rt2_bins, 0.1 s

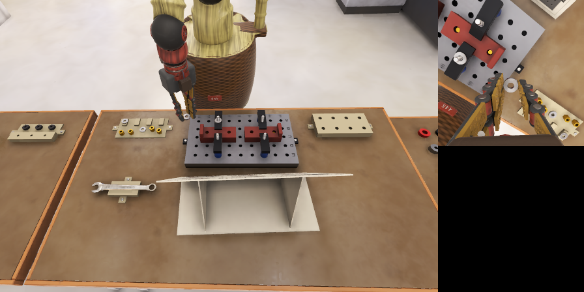R 414 -84 147, 0 -1 -100, 62 -79 1, 24. Base. Camera 958 61 709, -59 -4 -81, -2 100 -4

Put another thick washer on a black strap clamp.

0 136 145 128 126 128 134 217 128 128 128
